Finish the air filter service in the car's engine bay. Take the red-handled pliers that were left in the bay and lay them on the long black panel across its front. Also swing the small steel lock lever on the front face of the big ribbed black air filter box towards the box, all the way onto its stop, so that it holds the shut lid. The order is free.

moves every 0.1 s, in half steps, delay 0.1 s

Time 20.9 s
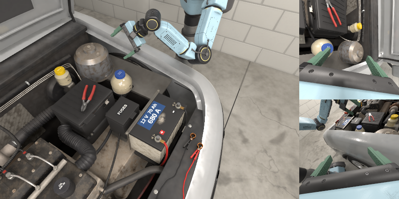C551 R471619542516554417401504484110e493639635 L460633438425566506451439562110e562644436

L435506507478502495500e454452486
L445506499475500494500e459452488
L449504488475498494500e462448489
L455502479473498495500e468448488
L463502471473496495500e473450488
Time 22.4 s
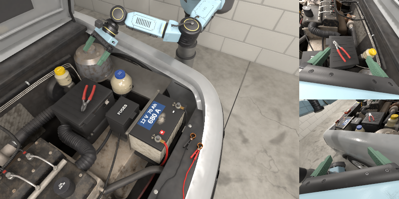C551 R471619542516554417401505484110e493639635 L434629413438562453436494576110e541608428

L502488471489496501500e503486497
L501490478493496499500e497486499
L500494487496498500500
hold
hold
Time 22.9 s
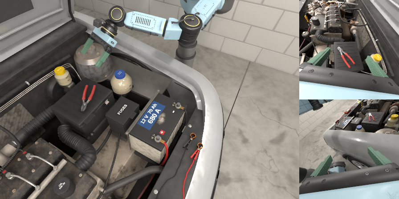C551 R471619542516554417401505484110e493639635 L435627407439559447434500575110e541604428

hold
hold
R500504500 L500504500
R500514500e500512500 L500514500e498514501
R500528500e500528500 L500528500e498528501
R500542500e500540500 L500544500e498540501
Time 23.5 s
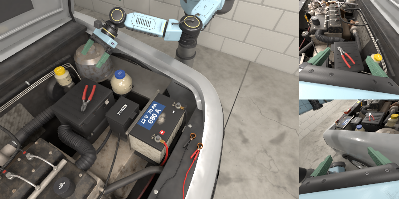C551 R471621542516554417401504484110e493640635 L435629407439559447434500575110e541605428

R500550500e503546501 L500550500e500546500
R500554500e505548502 L500552500e500548500
R500546500e503544501 L500544500e498542501
R500540500e500540500 L500540500e498540501
R500538500e498538501 L500538500e498540501
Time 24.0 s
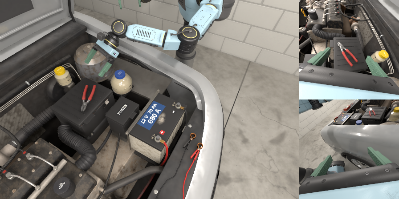C551 R471634542516554417401505484110e494652636 L435642407439559447434500575110e542617428

R500538500e497538499 L500538500e498540501
R500538500e499540498 L500540500e498540501
R500538500e499540498 L500540500e498540501
R500540500e500540500 L500540500e498540501
R500538500e498538501 L500538500e498538501
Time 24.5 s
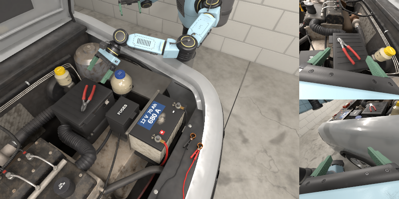C551 R471643542516554417401505484110e494663636 L435652407439559447434500575110e541628428

R500530500e495534498 L500528500e498534501
R500516500e494522496 L500514500e498522501
hold
hold
hold
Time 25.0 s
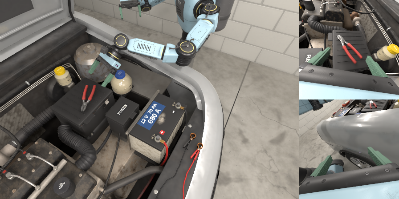C551 R471649542516554417401504484110e493670635 L435657407439559446434500575110e541635428

hold
L487518491500490500500
R500500500 L471532480498480501500
L458546475498472501500
L454550472496468502500e427504566
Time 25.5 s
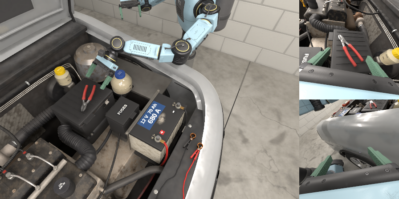C551 R471649542516554417401504484110e493670635 L432661405443558442429500570110e537636431

L462544475496474502500e432496564
L473536479498484501500e453496552
L485536481498492501500e468498536
L494534483e484498518
L514522492502500499500e515496484
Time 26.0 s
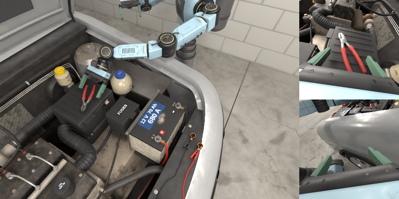C551 R471649542516554417401504484110e493670635 L423674399455557431416501555110e522636446

L536508501504500498478e539494456
L547502507505500498500
L543502511505500496500
L526504508
hold
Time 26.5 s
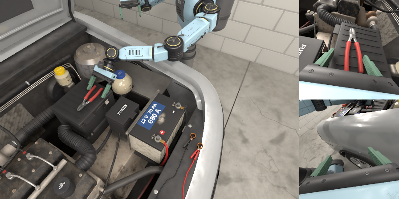C551 R471649542516554417401505484110e493670635 L431676400456560433417500555088e529635437

hold
hold
L502500499
hold
hold
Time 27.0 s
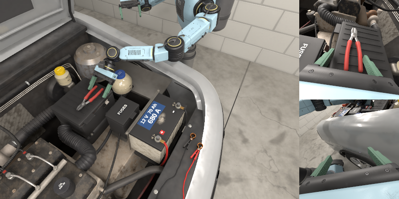C551 R471650542516554417401505484110e493670635 L432676400456560433417501555088e530635436

hold
L480496496500496500497
L465494492501494502500
L467500491501494502500
L483510486500496500500
hold
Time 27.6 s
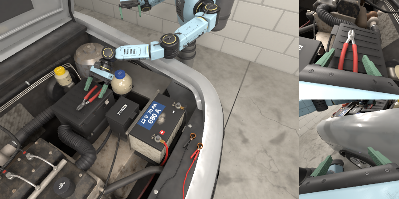C551 R471650542516554417401505484110e493670635 L427675399458560432415500553085e524635443

L497504497
hold
L500500500500500500460
L500500500500500500460
L500500500500500500460
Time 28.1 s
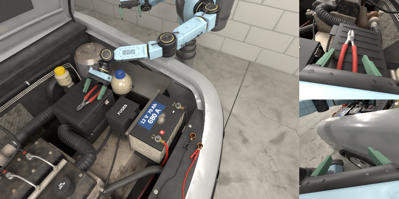C551 R471649542516554417401504484110e493670635 L426677397459560432414500552085e522636445

L500500500500500500460
L500500500500500500460
L500500500500500500490
L500500500500500500490
L500500500500500500490
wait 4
L506476504
L510452507
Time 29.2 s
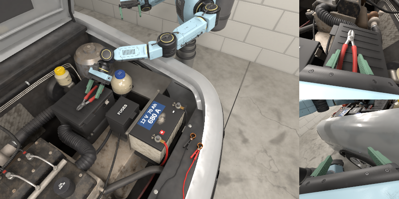C551 R471649542516554417401505484110e493670635 L426677397459560432414500552053e522636445

L510442507
L509452505
L505472502
hold
hold
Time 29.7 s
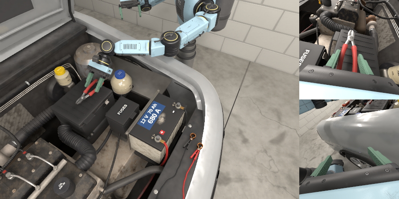C551 R471649542516554417401505484110e493670635 L428666398459560432414500552053e525631441

L498498501
L501498497
L516496477
L534496454500498500500
L549496429
L559494416500498500500
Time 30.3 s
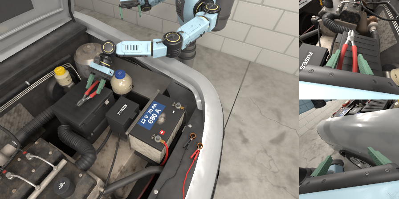C551 R471650542516554417401505484110e493670635 L431665393459560431414500551053e528631437

L563492412500496500500
L563492412
L565494411498498501500
L568496412498496501500
L569496416
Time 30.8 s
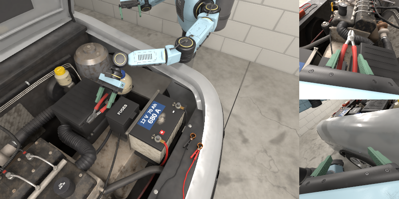C551 R471650542516554417401505484110e493670635 L448664370461560431413500549053e542630427

L571496419500498500500
L579498422500498500500
L582498425500496500500
L583500431
L586502432
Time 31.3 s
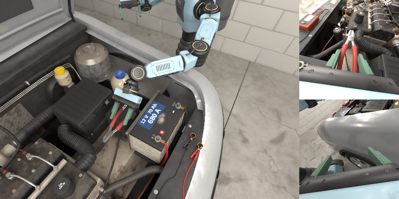C551 R471649542516554417401505484110e493670635 L468663348463560429412500547053e556630420

L590504437498498501500
L593504440
L594504446500498500500
L595506448
L593508449500498500500
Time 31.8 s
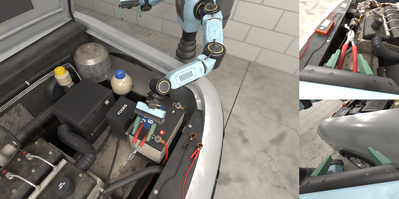C551 R471650542516554417401505484110e493670635 L490664333463560429411500545053e572630416

L595512448
L591524450500498500500
L584542453
L571566459
L558582467
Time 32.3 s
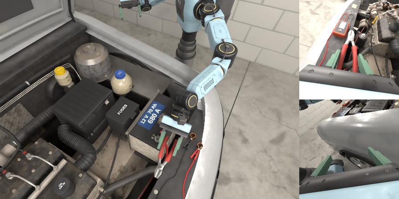C551 R471649542516554417401505484110e493670635 L517670318464560428410500544053e584630415

L543582474
L535574480
L523558487
L512542492
L504532498
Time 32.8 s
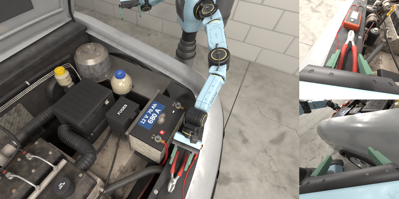C551 R471650542516554417401505484110e493670635 L529690311465560428410500544053e579638416

L500528500
L500518500
hold
hold
hold
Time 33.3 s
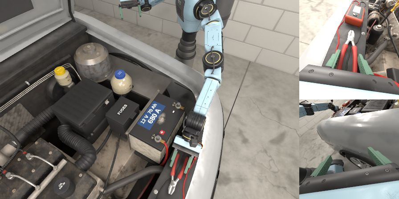C551 R471649542516554417401504484110e493670635 L529696311465560428410500544053e575642417

L500500500500500500518
hold
hold
hold
L500496500
L501474502
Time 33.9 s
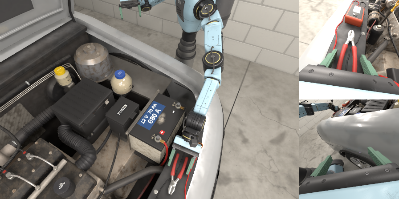C551 R471650542516554417401505484110e493670635 L529696311465560428410500544071e575642417

L501448506
L489426514502504499500
L472414521502508499500
L455412527500512500500
L445420529500516500496
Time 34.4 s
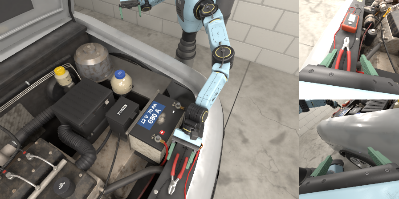C551 R471650542516554417401505484110e493670635 L526681314463560429411500546071e584633415

L433434537500522500500
L428448544501526502490
L424464550501530502500
L421480554500534500490e488492499
L419488559500536500500
